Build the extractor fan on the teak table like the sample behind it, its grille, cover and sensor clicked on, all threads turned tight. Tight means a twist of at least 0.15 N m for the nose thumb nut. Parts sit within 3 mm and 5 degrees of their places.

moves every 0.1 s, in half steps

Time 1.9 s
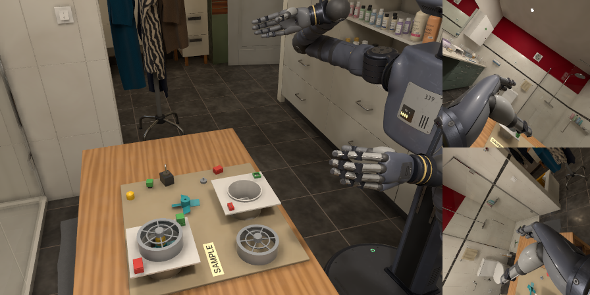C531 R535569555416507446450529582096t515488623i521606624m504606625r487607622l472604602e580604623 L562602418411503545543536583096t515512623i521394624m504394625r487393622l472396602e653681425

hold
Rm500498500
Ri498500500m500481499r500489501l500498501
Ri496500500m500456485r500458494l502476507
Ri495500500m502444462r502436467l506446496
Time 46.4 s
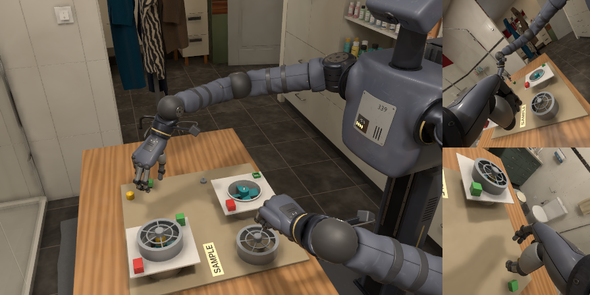C531 R447664479494600505442501419048t515515624i524578625m506578625r490540566l479539559e513623559 L528643409479589540540546420000t521456580i518454624m506456574r490460566l478461560e618639364

R424524532494532494500
R426526531494534494500
R432526529494532496500
R446524522495524498500
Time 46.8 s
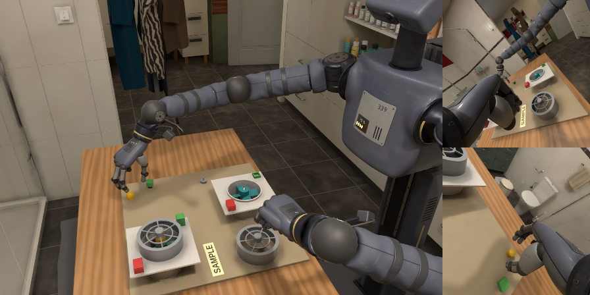C531 R431670486500600501424501435048t515515624i524578625m506578625r490540566l479539559e512624551 L528643409479589540540546420000t521456580i518454624m506456574r490460566l478461560e618639364

R463520515497518499500
R481510507498510501500
hold
hold
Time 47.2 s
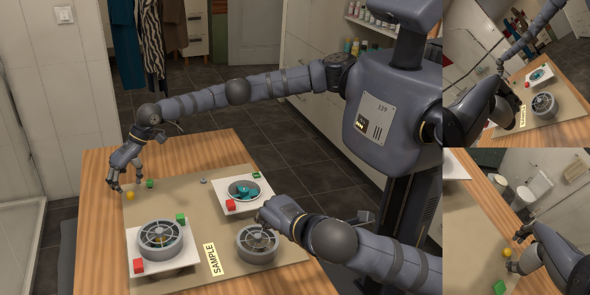C531 R428672488500600500420500440048t515515624i524578625m506578625r490540566l479539559e512624548 L528643409479589540540546420000t521456580i518454624m506456574r490460566l478461560e618639364

hold
hold
R500512500t500505500i500495500m500495500
R500524500
R502530499t500505500m500495500
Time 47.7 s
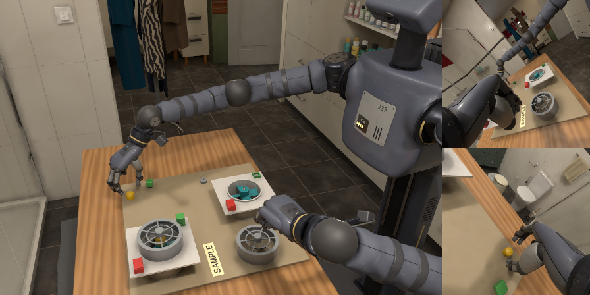C531 R428675488500600500420500439042t515518625i524574625m506575625r490540566l479539559e512625547 L528643409479589540540546420000t521456580i518454624m506456574r490460566l478461560e618639364

R500532500t500505500i500496500m500495500
R500528500t500504500i500496500m500495500
R500520500t500504500i500496500m500495500
Rt500505500i500496500m500495500
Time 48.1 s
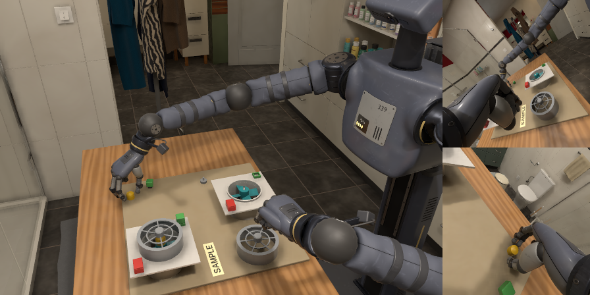C531 R428681487500600500420500439032t515523625i524570625m506569625r490540566l479539559e513628546 L528643409479589540540546420000t521456580i518454624m506456574r490460566l478461560e618639364

Rt500505500i500496500m500495500
Rt500505500i500496500m500495500
Rt500505500i500496500m500495500
Rt500505500i500496500m500494500
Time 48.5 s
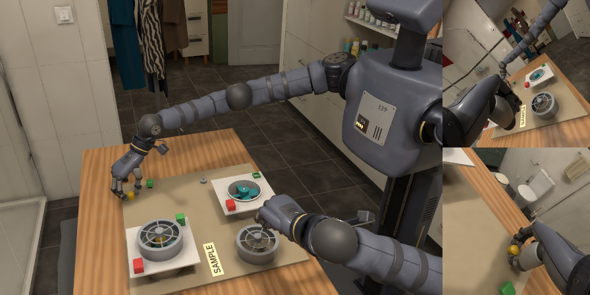C531 R428681487500600500420500439021t515528625i524565625m506563626r490540566l479539559e513628546 L528643409479589540540546420000t521456580i518454624m506456574r490460566l478461560e618639364

Rt500500499i500496500m500499499
Rt500500499i500495500m500500499 L501500504
Rt500508498i499499499m500496498 L500508519505498502500
R500498500t501517496i499496499m500492498r500500498l500501498 L500516540508494505500
